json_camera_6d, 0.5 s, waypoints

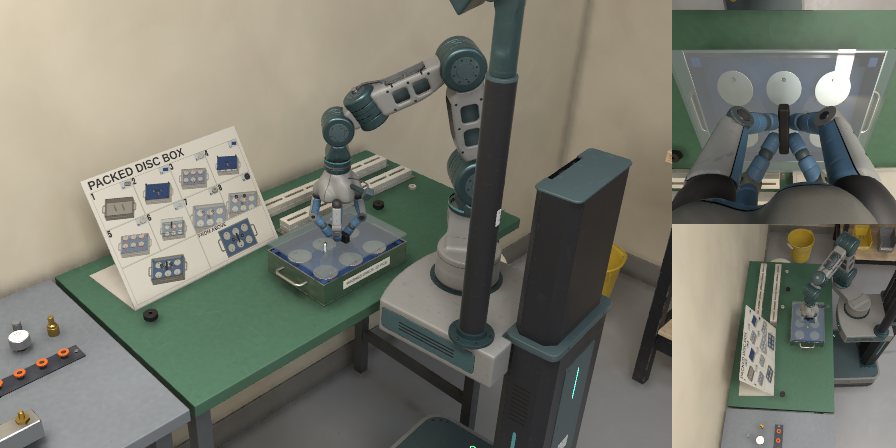R 4 15 1781, 0 86 51, -100 -2 3, 19, tips 0 -19 156, 19 0 156, 0 19 156, -19 0 156. Base. Camera 1022, 0 -86 -51
{"arm": {"position": [0.004, 0.015, 1.781], "rotation": [-0.032, 0.509, -0.860, -0.999, -0.016, 0.028], "gripper": 0.019, "thumb": [0.000, -0.019, 0.156], "index": [0.019, 0.000, 0.156], "middle": [0.000, 0.019, 0.156], "ring": [-0.019, 0.000, 0.156]}, "base": [0.000, 0.000, 0.000]}

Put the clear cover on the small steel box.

{"arm": {"position": [0.004, 0.027, 1.787], "rotation": [-0.032, 0.509, -0.860, -0.999, -0.015, 0.028], "gripper": 0.004, "thumb": [0.000, -0.001, 0.147], "index": [-0.007, -0.001, 0.141], "middle": [0.000, -0.007, 0.140], "ring": [0.008, -0.001, 0.140]}, "base": [0.000, 0.000, 0.000]}
